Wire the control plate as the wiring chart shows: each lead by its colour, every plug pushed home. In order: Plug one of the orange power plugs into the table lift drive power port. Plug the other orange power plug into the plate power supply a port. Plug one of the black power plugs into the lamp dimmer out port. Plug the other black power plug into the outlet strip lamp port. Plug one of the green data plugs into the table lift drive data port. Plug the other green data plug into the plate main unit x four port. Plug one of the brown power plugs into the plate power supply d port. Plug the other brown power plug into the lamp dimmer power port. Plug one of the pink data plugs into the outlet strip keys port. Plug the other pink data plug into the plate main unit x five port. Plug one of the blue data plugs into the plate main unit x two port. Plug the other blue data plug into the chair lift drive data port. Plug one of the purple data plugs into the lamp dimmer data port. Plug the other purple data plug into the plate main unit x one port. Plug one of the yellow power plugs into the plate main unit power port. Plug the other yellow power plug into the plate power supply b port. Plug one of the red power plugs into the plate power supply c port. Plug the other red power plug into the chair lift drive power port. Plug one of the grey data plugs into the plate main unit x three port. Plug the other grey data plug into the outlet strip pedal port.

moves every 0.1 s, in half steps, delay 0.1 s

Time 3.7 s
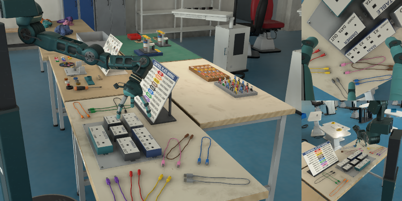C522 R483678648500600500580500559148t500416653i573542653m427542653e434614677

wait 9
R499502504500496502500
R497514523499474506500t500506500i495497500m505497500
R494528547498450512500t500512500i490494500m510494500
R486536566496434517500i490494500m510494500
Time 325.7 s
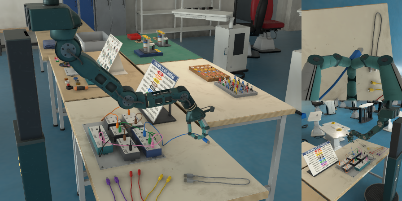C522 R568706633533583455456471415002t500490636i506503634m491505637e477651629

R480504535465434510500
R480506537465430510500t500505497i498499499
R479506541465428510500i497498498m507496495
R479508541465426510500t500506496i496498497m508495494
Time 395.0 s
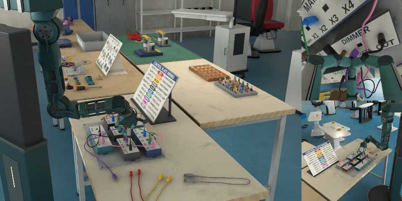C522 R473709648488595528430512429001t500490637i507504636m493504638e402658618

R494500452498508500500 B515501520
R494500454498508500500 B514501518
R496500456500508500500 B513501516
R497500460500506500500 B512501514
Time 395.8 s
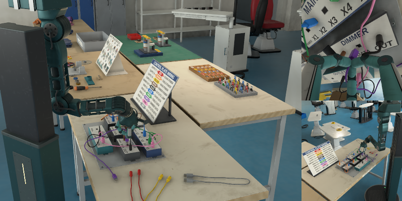C522 R474709647488595528429512430001t500490637i507504636m493504638e403658628

R502500484500504500500 B504501504
R502500488
R501500492500502500500
R501500494
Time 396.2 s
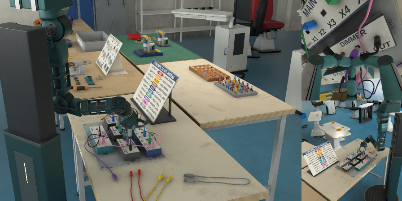C522 R475709646489595528428512431001t500490637i507504636m493504638e404658629

hold
hold
R500500500
hold
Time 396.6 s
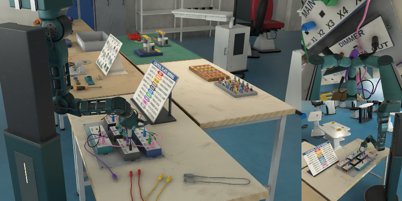C522 R475709645489595528428512432001t500490637i507504636m493504638e404658629

hold
R500500498506512501500i495497496m510494493 B500500500
R500500498511524505500t500507495i494497495m511494492
R500500498513530504500m511494491
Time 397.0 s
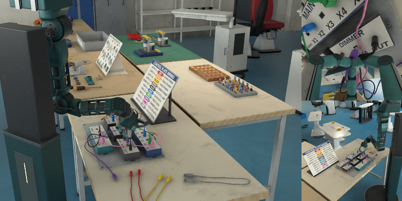C522 R475709645490594531424513436000t500490637i507504636m493504638e403658629

R500500500513528504500
R500502500508518503500
R500504500
R500504500
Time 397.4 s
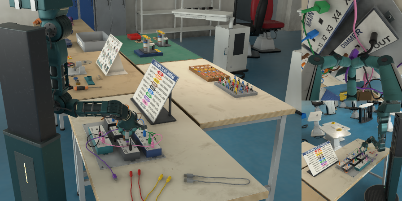C522 R475709645493592540415515450000t500490637i507504636m493504638e400658630

hold
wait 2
R500502500
R500504500
R500506500
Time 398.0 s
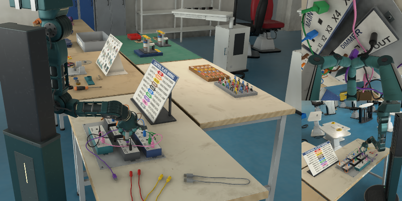C522 R475710645493592539415515450000t500490637i507504636m493504638e400658630

R500506500
R500506500
R500506500
R500508500
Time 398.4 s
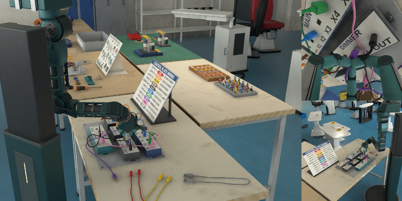C522 R475711645493592540415515450000t500490637i507504636m493504638e400658630

R500510500t500509494i492496494m513493490
R498510500492500499500t500510493i491495492m514492488
R498508502482502498500t500511492i489494490m516491486
R499506504477502497500t500512491i488493489m517490485
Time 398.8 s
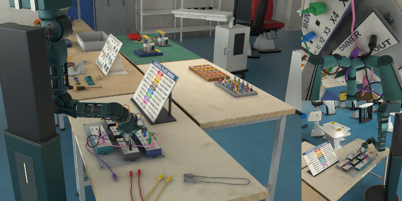C522 R475712645493592538415514450000t500490637i506504635m493504638e400658630

R499508504477500497500t500513490i486492487m519489483
R496508502477500497500t500514490m520489482
R496510502475500497500
R498512502475500497500
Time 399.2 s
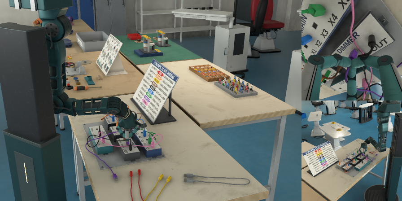C522 R475712645496597523415509448000t500490637i506504635m493504638e397658630

R498512502475500497500
R498512500475502497500
R496514501478502499500
R496514501486500500500
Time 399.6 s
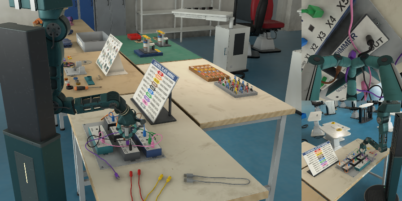C522 R475713645499600506415503448000t500490637i507504635m493504638e395658628

hold
hold
R496514497498500502500t500515488i484491484m521488479
R494520497499500504500t500516487i483490483m522487478
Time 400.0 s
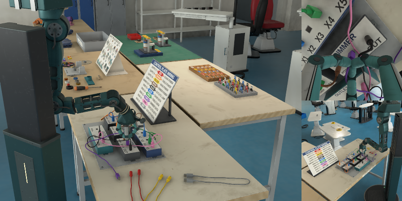C522 R475713645500600501415500448000t500490637i507504636m493504638e395658628

R494524497i482490482m523487477
R491528495499500504500
Rm523487478
R490528497497500506500
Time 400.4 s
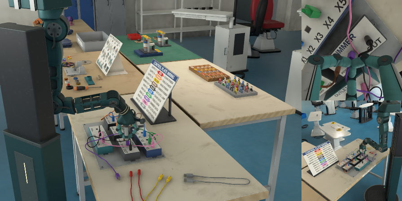C522 R475714645500600501415501448001t500490636i507504635m493504637e395658628

hold
hold
R494514499500500502500i482490483
R498502500500500500500t500510492i489493489m515491485
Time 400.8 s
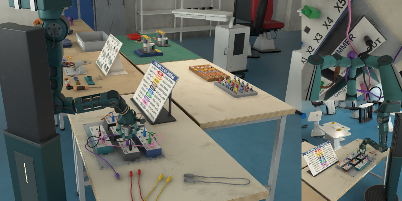C522 R475714645499600501415500448001t500490636i507504635m493504637e395658628

R500500500t500498498i502501497m500500495
Rt500489501i511506501m489506499
R500496500t500487502i513508502m487507500
R500490500t500488501m487508501
